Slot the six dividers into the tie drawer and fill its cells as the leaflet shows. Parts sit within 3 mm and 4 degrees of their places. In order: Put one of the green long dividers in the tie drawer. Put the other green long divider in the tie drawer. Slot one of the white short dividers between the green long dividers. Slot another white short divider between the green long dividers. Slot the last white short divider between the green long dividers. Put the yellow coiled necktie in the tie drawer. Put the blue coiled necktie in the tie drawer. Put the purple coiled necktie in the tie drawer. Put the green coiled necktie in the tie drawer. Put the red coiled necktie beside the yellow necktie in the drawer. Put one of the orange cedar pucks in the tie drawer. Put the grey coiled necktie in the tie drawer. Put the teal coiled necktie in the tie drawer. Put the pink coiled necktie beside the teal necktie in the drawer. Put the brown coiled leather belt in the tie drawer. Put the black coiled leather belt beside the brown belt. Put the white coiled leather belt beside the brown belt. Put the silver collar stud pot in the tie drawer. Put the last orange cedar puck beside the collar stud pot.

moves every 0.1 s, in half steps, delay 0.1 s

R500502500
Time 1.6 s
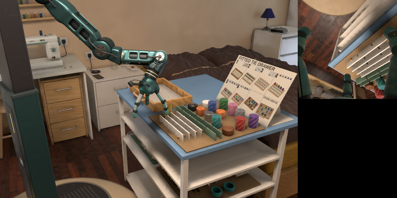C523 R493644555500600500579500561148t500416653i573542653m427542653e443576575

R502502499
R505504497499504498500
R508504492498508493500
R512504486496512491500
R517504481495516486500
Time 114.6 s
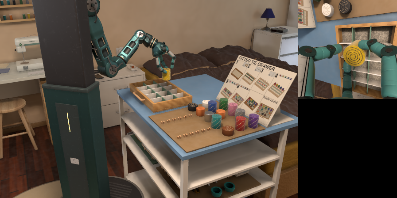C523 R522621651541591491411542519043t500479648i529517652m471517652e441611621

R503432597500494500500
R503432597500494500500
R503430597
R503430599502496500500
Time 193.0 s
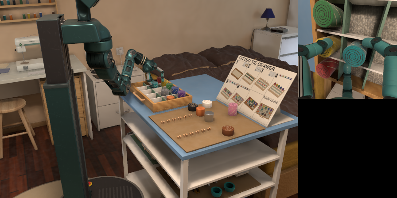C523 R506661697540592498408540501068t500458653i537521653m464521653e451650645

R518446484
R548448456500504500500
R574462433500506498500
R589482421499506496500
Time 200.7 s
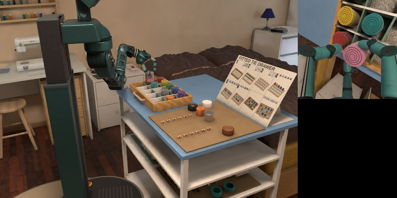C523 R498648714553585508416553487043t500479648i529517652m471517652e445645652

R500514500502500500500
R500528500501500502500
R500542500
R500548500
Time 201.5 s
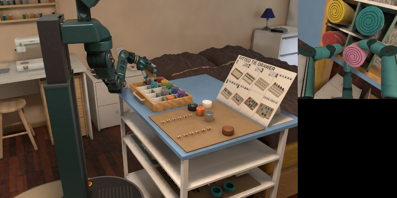C523 R498659714552585508416552487043t500479648i529517652m471517652e445649648

R500508500
hold
hold
Rt500498501i484491494m516491494
Rt500491503i493496498m507496498
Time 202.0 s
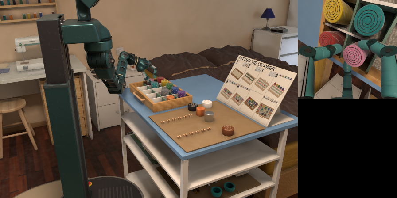C523 R498660714552585508416552487043t500479648i529517652m471517652e445649647

Rt500483504i503502500m497502500
Rt500483503i506504500m494504500
Ri507504500m494504500
hold
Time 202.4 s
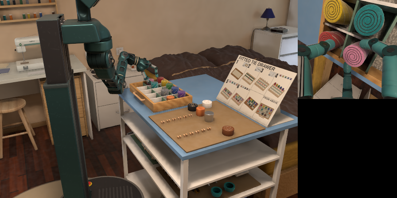C523 R498661714552585508416552487060t500462652i533519652m467519652e445649647

Ri502501500
R500502500m497502501
R500486500i499500500
R502460499m497502501
R513446479502504500500m499500500
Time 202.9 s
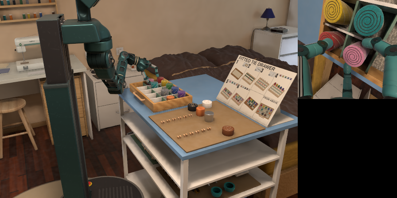C523 R498660714552585508416552487066t500459652i536521652m464521652e445649648

R532452444501508502500m501500500
R550470413499514506500
R560486397498516508500
R563496392498518508500
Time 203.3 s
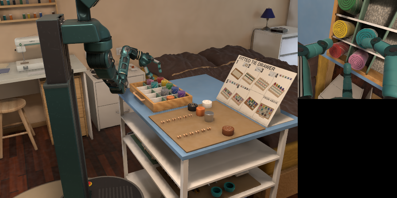C523 R504650703550586506414551492066t500459652i536521652m464521653e449649647

R564500390498518508500
R564502390499518506500
R562502389501518506500
R561502391500518508500
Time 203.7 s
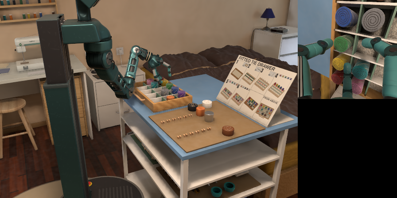C523 R520649676545589499411545505066t500459652i536521652m464521653e460655636

R563502392498518508500
R564502390499518506500
R562502389501516506500
R562502389501516506500
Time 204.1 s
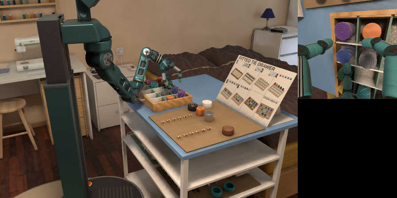C523 R532649656540591494410540515066t500459652i536521652m464521653e468656629

R564502390501518506500
R564502390501518506500
R562502389502518507500
R562500389502518507500
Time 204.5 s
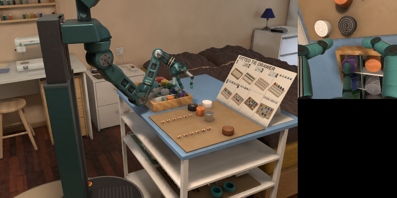C523 R545649631534594491410535527066t500459652i536521652m464521653e479656619

R564500390501516506500
R564502390501516506500
R561502391503518505500
R561500391503518505500
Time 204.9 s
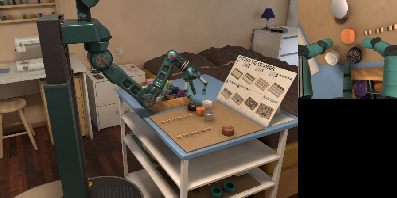C523 R559649607527596488413529539066t500459652i536521652m464521653e490653607

R562500389503518505500
R562502389503516505500
R562502389503516505500
R564506390503516505500
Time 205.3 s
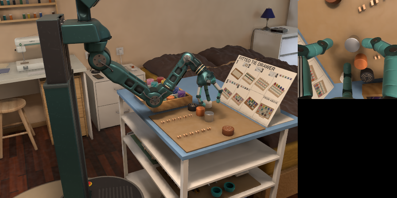C523 R572649584521597488417524550066t500459652i536521652m464521653e500646594

R563512392503516503500
R557526401503516503500
R549544415503514503500
R535556439502510500500
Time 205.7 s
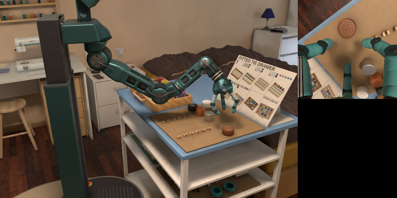C523 R585652560515598489423519561066t500459652i536521652m464521653e507635582

R520558468
R509544488499502498500
R504522499
R501506502
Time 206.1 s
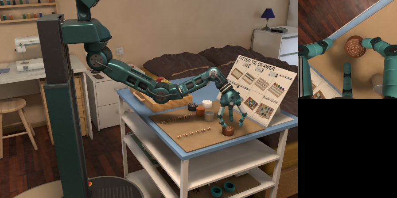C523 R590662551513599489426517565066t500459652i536521652m464521653e508634577

hold
hold
hold
R500510500500500502500t500497500i503501500m498501500
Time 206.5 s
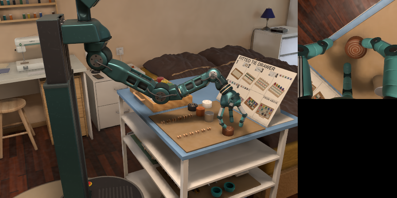C523 R590663551514598489426518565066t500459652i536521652m464521653e508634577

R500518502
R500522502m498501500
R500522500
R500518500
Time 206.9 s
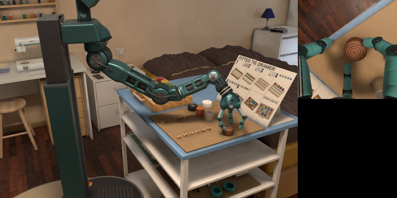C523 R590667551513598488426517565071t500456652i538522652m462522653e507635577

R500512500
hold
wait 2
Rt500505500i496497500m505497500
R502504500500498500500t500511500i491495500m510494500
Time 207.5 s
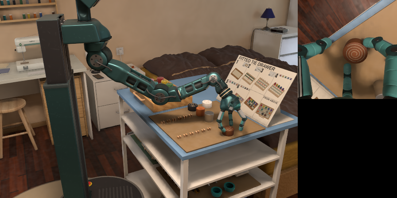C523 R590668551513598488426517565071t500456652i538522652m462522653e507635577

Rt500511500i490494500m510494500
R500502500t500511500i490494500m510494500
Rt500499500i497498499m503498499
Rt500499499i494497498m506496497
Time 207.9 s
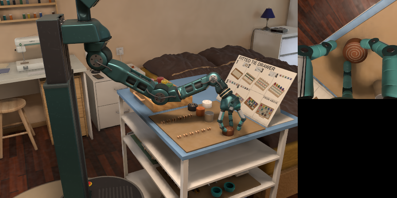C523 R590668552513598489425517564053t500469652i532519653m469518653e507635577

Rt500505498i489494497m512493496
Rt500509498i488493497m512493497
R500502500i487492496m513492496
Rt500505499i486492496m514492495
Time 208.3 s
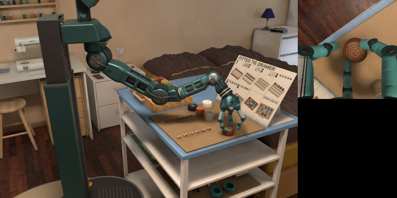C523 R590667552513598489425517564047t500474650i531518653m471517653e507635577

Ri485491495m515491495
Rt500503499i484491495m516491494
hold
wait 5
R502498500
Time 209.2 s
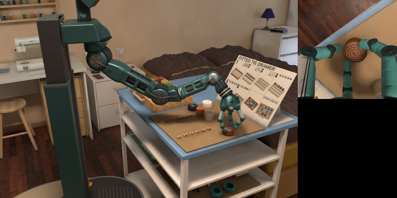C523 R590667552513598489425517564044t500479649i531518653m471517653e507635577

R502488500e502480499
R500472500e502466499
R500460500e502456499
R498452500e504454499
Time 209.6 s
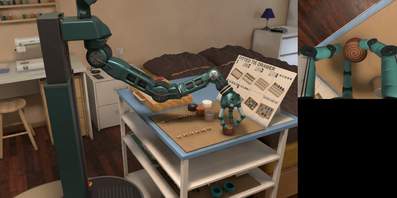C523 R590663552513599489425517564044t500479649i531518653m471517653e507632577

R500450500e504452499
R500456500e504452499
R500460500e502452499
R500458500e502452499
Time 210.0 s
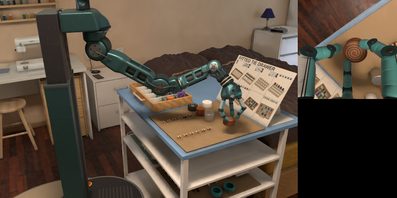C523 R590652552513598489425517564044t500479649i531518653m471517653e508623577

R500462500e502454499
R500462500e502454499
R500460500e502452499
R500456500e502450499
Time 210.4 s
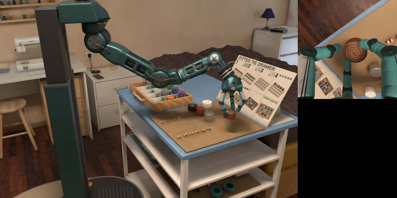C523 R590643552513598489425517564044t500479649i531518653m471517653e507613577

R500456500e502452499
R500458500e502454499
R500460500e502454499
R500462500e502454500
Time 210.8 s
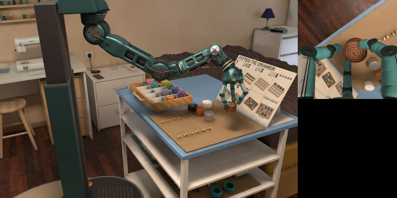C523 R590634551513598489425517564044t500479649i531518653m471517653e508604577

R500470500e500456500
R500480500e500466500
hold
hold
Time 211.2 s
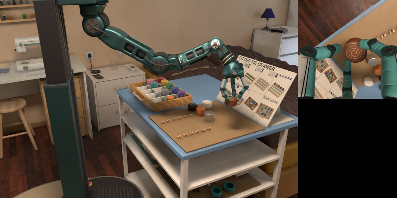C523 R590628551513599489425517564044t500479649i531518653m471517653e507596577

hold
hold
hold
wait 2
R482504522500498500500
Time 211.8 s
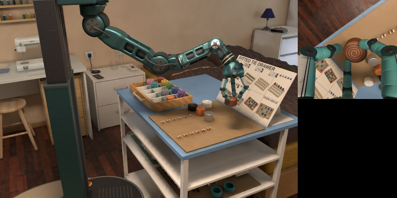C523 R590628551513598489425517564044t500479649i531518653m471517653e507595577

R462510546500494500500
R442516570500492500500
R428518585500490500500
R419520596500488500500
